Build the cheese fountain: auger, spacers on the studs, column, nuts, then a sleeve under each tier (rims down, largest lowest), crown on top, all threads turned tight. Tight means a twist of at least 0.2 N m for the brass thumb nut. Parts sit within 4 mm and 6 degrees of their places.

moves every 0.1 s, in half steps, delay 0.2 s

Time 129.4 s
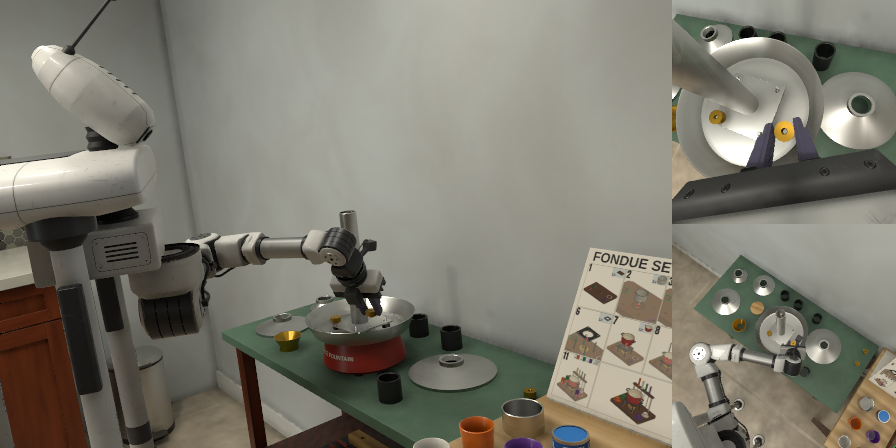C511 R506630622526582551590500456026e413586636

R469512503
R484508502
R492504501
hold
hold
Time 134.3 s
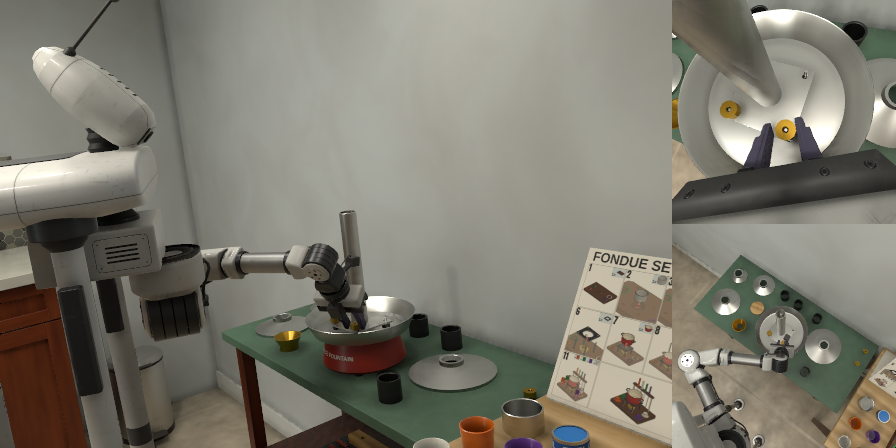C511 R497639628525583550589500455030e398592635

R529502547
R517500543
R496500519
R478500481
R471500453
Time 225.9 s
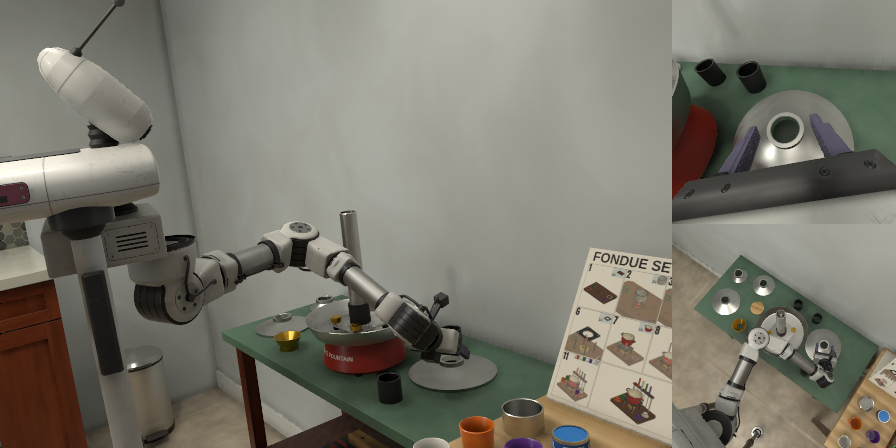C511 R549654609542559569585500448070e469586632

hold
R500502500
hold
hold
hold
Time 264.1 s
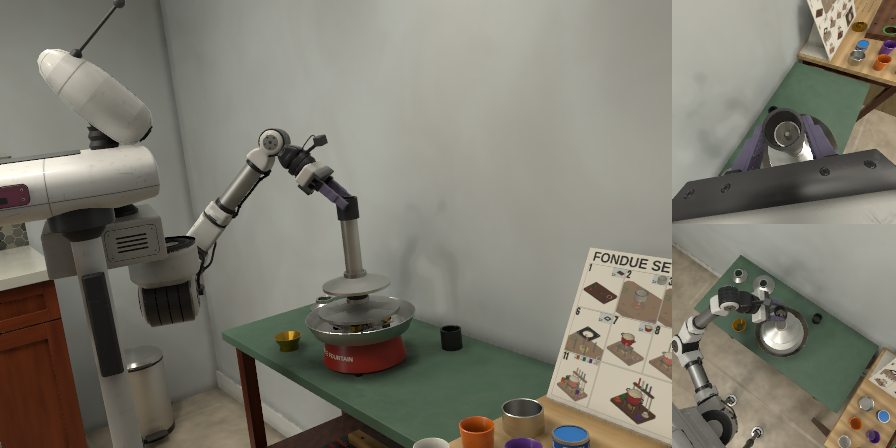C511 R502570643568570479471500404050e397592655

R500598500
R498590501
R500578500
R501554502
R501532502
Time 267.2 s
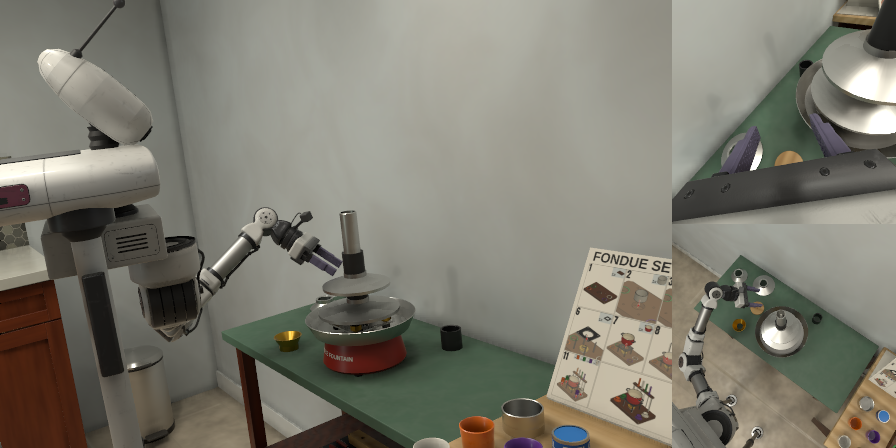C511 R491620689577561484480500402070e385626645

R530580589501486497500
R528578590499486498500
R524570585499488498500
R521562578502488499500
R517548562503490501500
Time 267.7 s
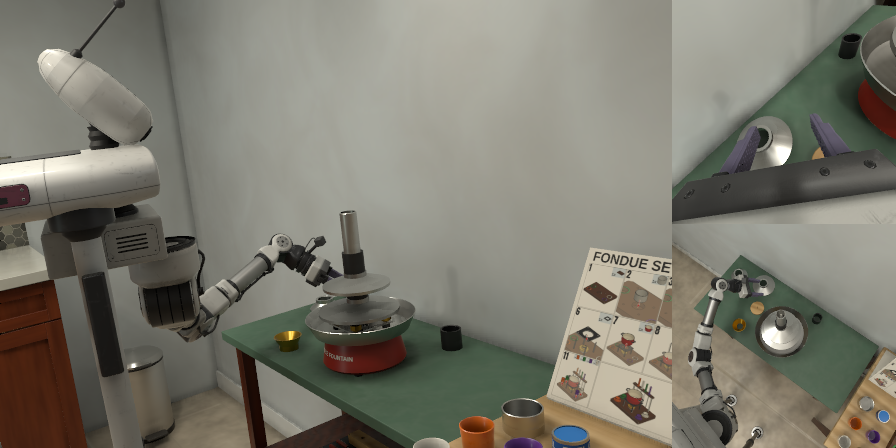C511 R498642712580559492491499400070e396628646

R513534544
R509520529500496500500
R506510517
R503504507
R501500502502498499500
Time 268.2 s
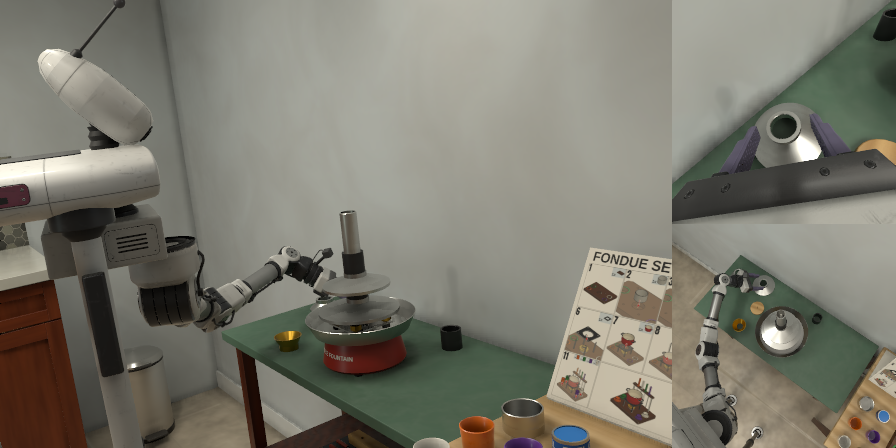C511 R501652725581559497496499400070e408624649

R500500500
hold
hold
R508504499
R515510499
R519520499
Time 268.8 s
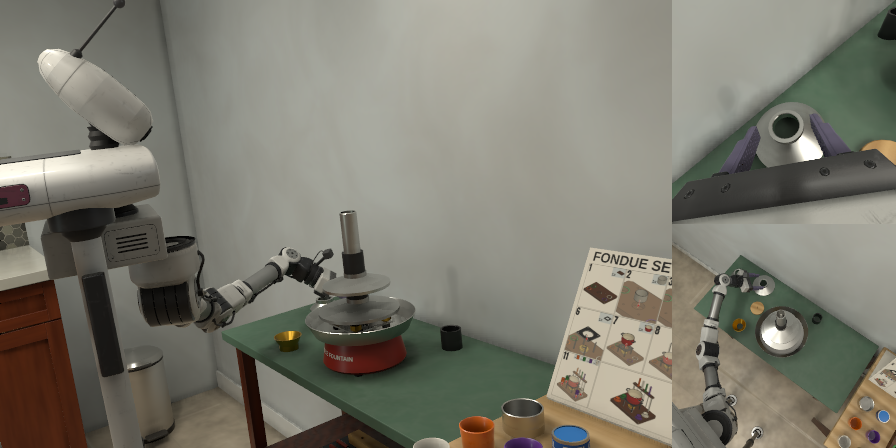C511 R502652725581559498497500400070e408624649

R519524499498500501470
R515520499
R509512501500500500500
R503506501
hold
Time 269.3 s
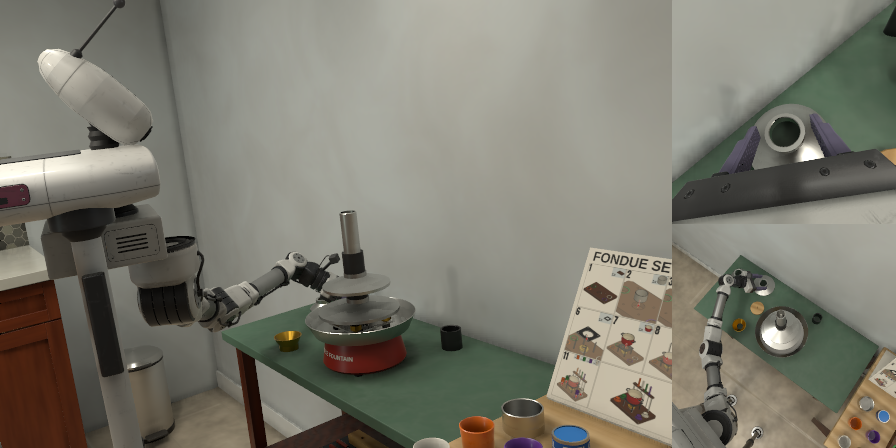C511 R506657725581559497497499400070e412624649

hold
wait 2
R500494500
R500482500
R499458498
R498436494
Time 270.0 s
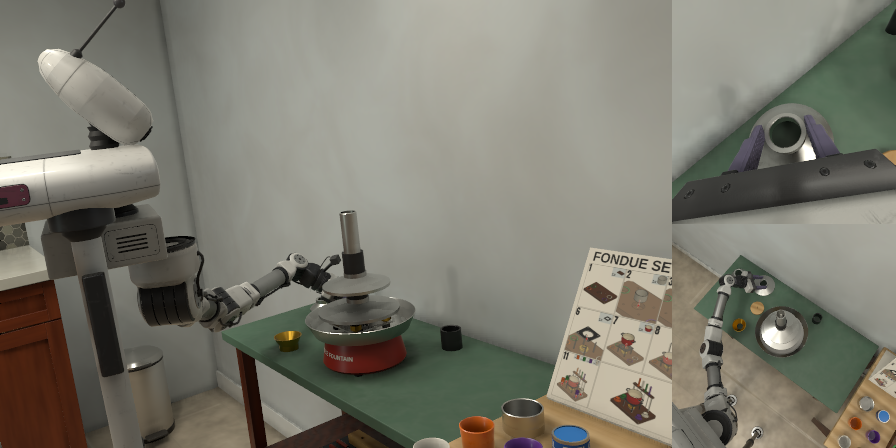C511 R506657725581559497497500400055e413624649

R497414486
R497398475500502500500
R496390461
R494392446500504500500
R493394436e464490501
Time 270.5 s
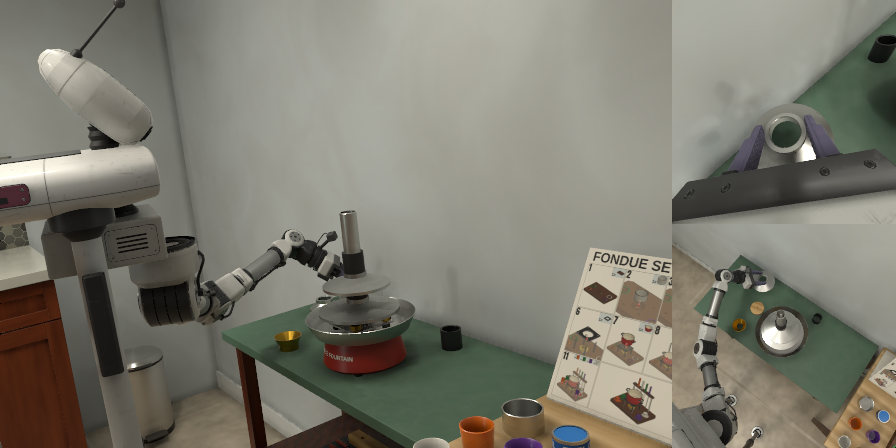C511 R506636721581559497497500400055e407620650

R493394432499506498500
R492394430499506498500
R491394433
R489394433500504500500
R490392435500506500500
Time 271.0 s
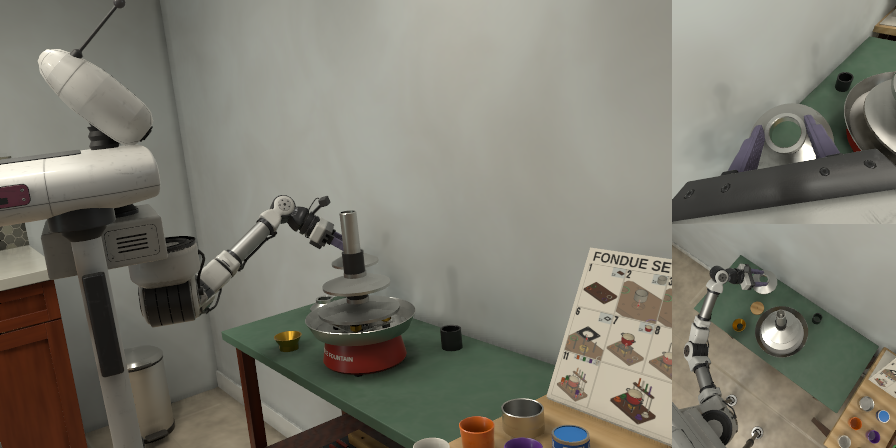C511 R504608704581559495494500400055e398615651

R490392435499506498500
R490394435499504498500
R491396431500504500500
R491398426500506500500
R491402422
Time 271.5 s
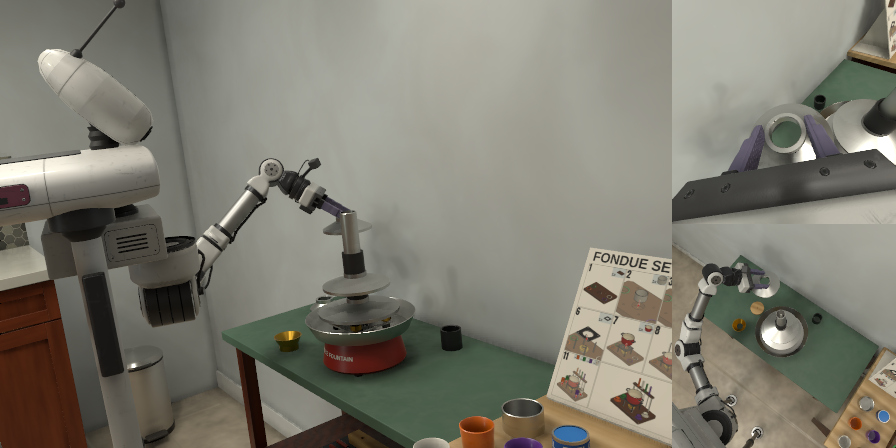C511 R501580687581559492490500400055e394604653

R493410415499504498500
R494432401500504500500
R498454394500506500500
R501482397
R502504409
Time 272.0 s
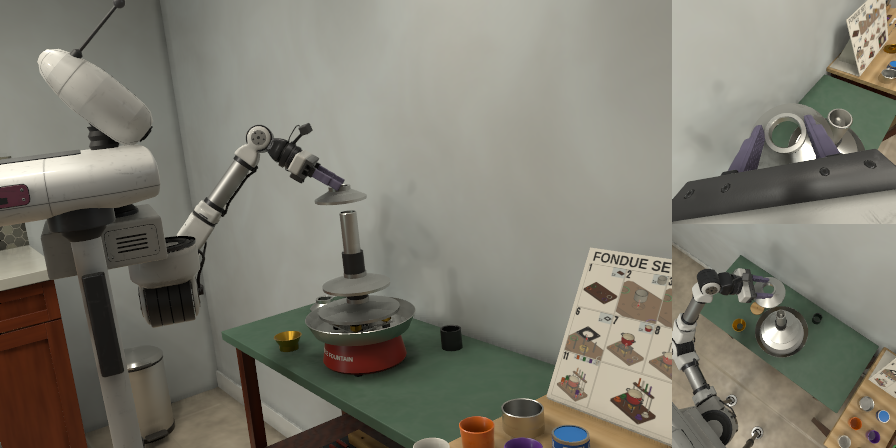C511 R499558664580559489487500401055e392590654

R503516430500502500500
R502518450
R501514470e504516500
R501508485e504512500
hold
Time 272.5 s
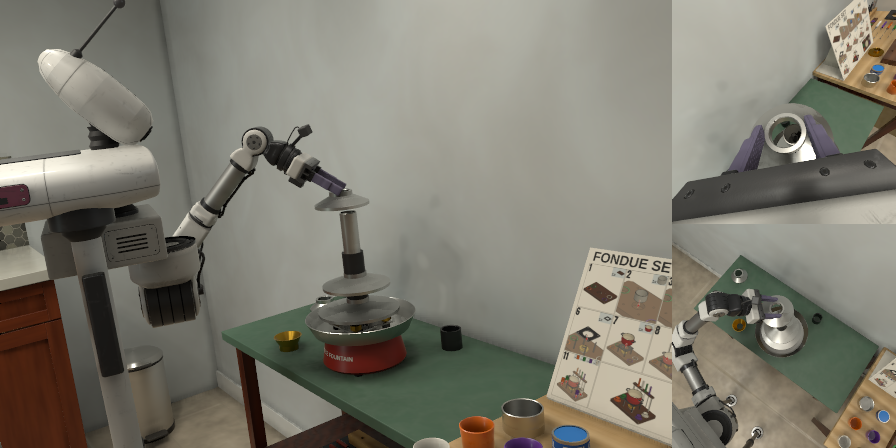C511 R499560644580559488485500401055e390591653

R499502498
hold
hold
hold
R504506500
R508514499
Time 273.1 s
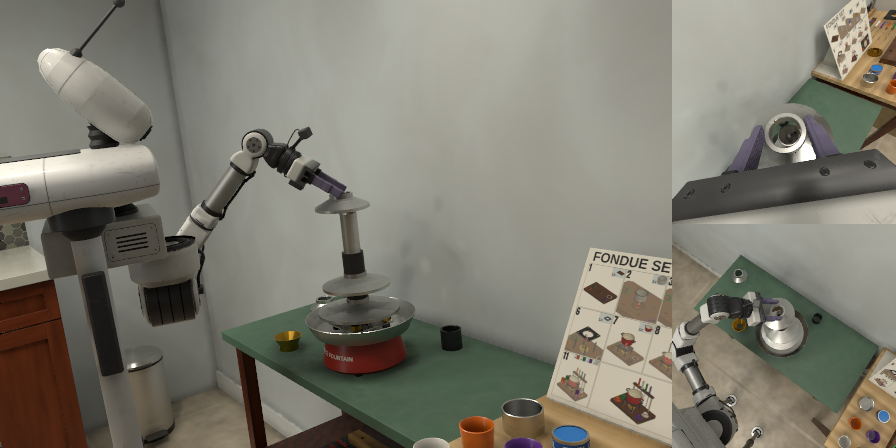C511 R500561643580559488485500401055e390592654

R512524498
R512528498
R510528498
R506526498
R502520499
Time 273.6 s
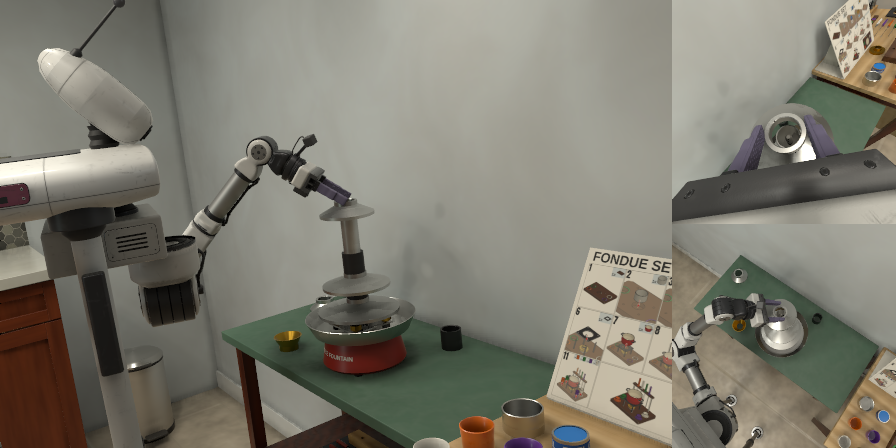C511 R502566643580559488485500401055e391595654

R500518500
R500524500
R500536500
R500556500
R500574500
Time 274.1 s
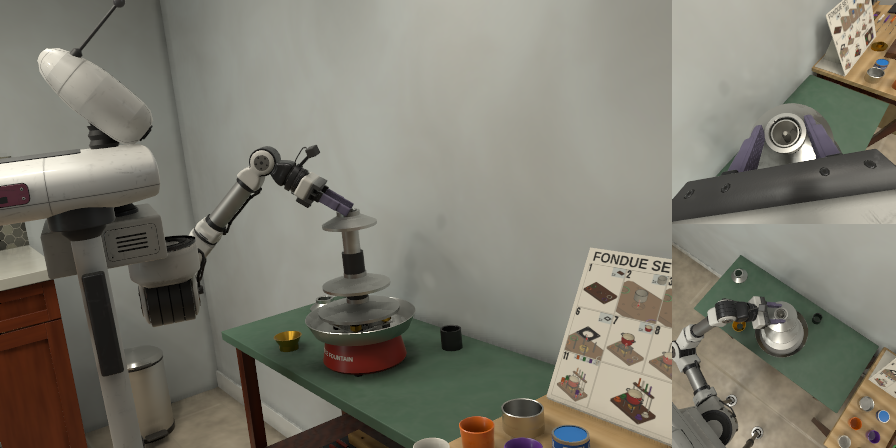C511 R503573642580559488485500401055e390600653

R501580502
R500574500
R500554500
R500532500
R500512500
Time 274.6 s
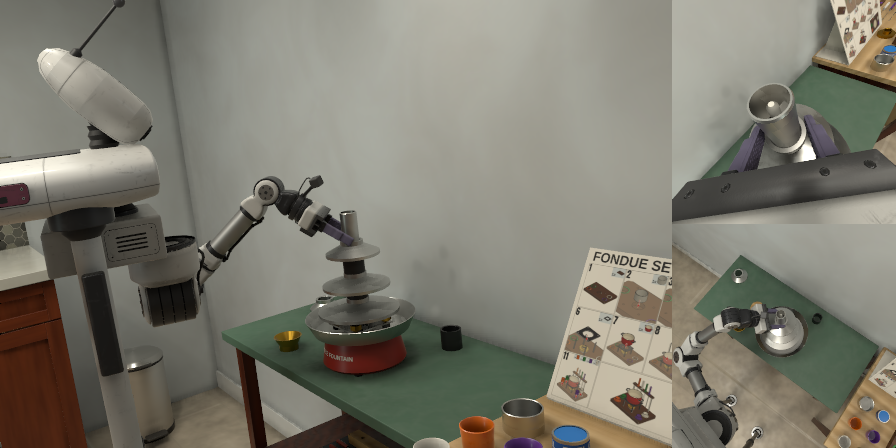C511 R503591642580559488484500401055e386614649

R500504500
hold
hold
R500504500498500501511
hold
hold
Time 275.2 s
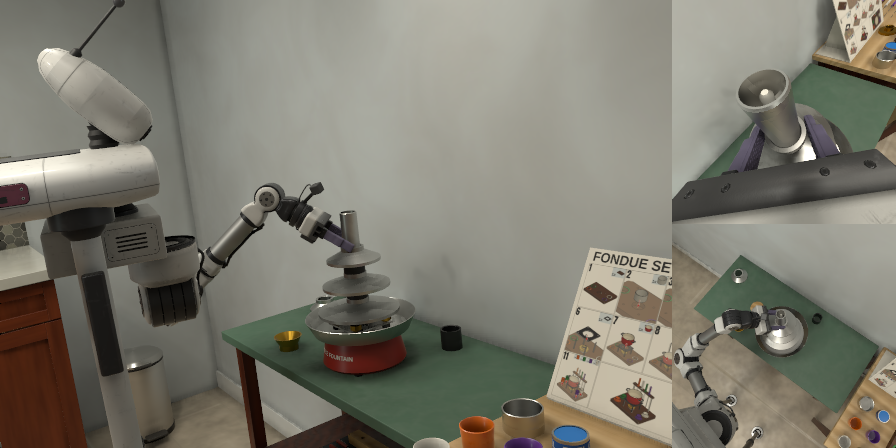C511 R502593642580558488484500401055e385617648

hold
hold
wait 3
R494494502
R486488503
R472478504
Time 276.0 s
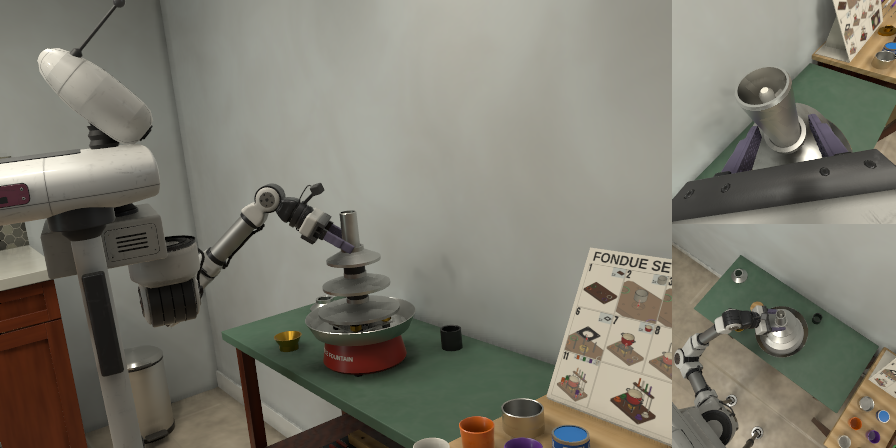C511 R502594642580559487484500401066e385617648

R463464504
R461442504500496500500
R465424505499490498500
R483414500500480496500
R506414493500470496500
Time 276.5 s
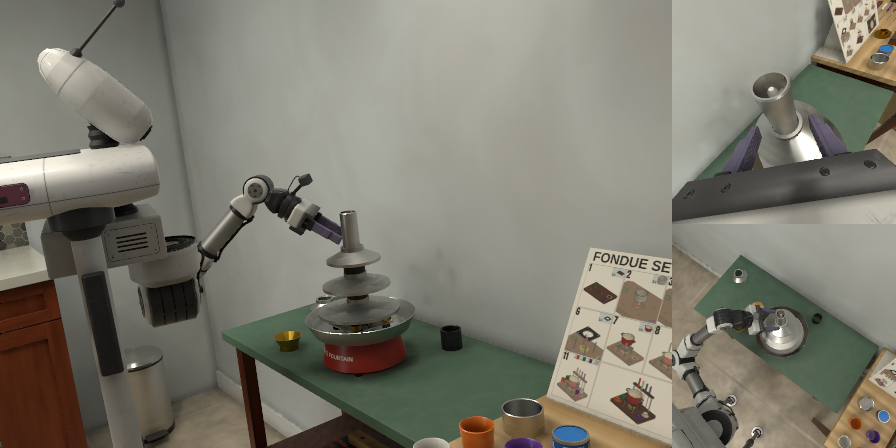C511 R495586644580558488486500401066e381613648

R533428485500462496500
R552444484500456496500
R566466483500454496500
R572484481499452498500
R576500479499452498500
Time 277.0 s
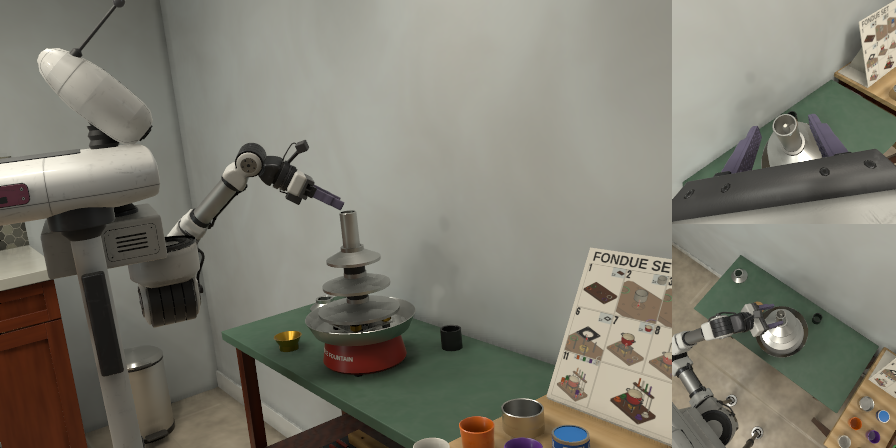C511 R499566642582556512514500401066e383591652

R576512479499454498500
R575526482500456500500e601430495
R573536483498456501500
R569544484497456503500
R566550487497458503500
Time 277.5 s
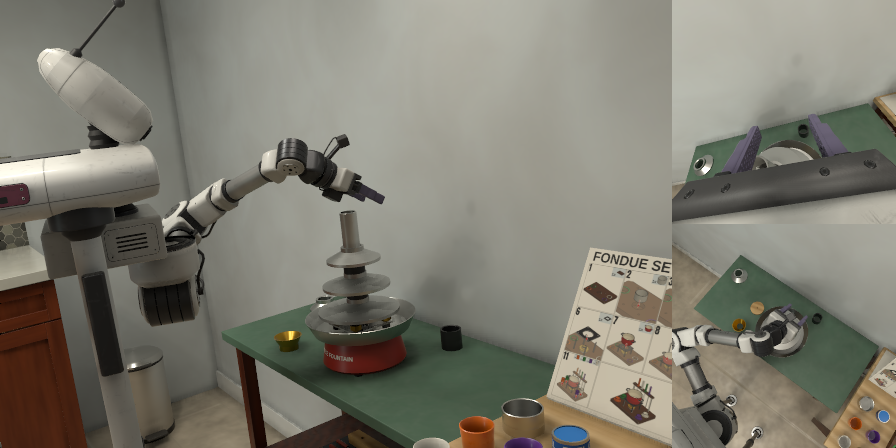C511 R518567637570555545554500416066e403568653

R563558491497458503500
R559566492496458501500
R554570494496458501500
R549572498496458501500
R545574504496458501500
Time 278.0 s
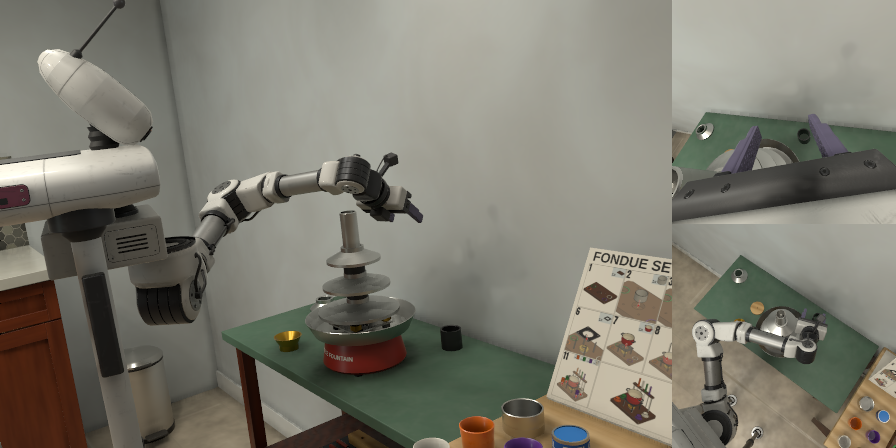C511 R536581634547558567582500443066e434559646

R539580506496458501500e587524460
R534582510498458501500e580518456
R530582512500458500500e574514452
R525582516498458501500e569518452
R522584517498458501500e565514447
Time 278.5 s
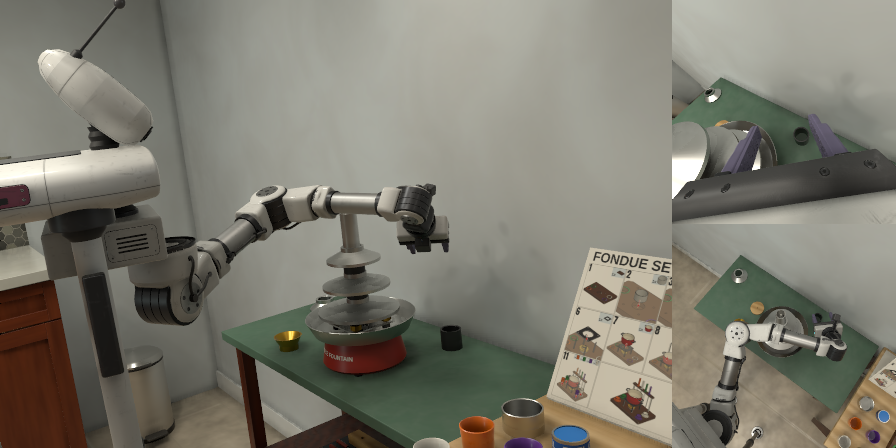C511 R547601635517560578598500479066e459564636

R520586518500458500500e564518443
R518586519500460500500e563530441
R517588521500460500500e561550442
R515588522500462500500e558568444
R514584518500466500500
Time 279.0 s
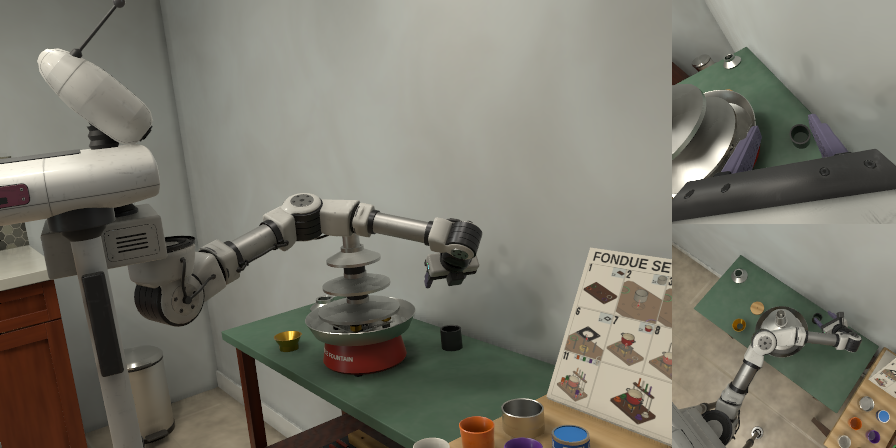C511 R553623640486560579598500518066e476569621

R513578517500472500500
R511564513500480500500
R507550508500488500500
R506532504
R504518500500498500500
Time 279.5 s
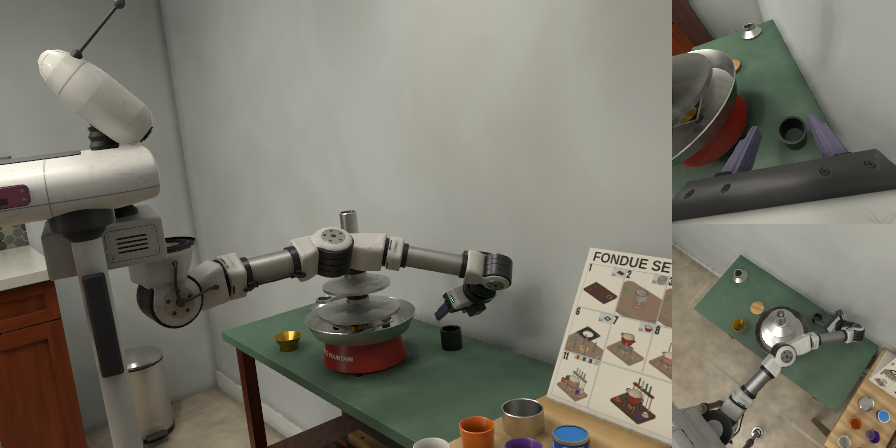C511 R556644645464559572589500545066e489588606

R503508501
hold
hold
hold
hold
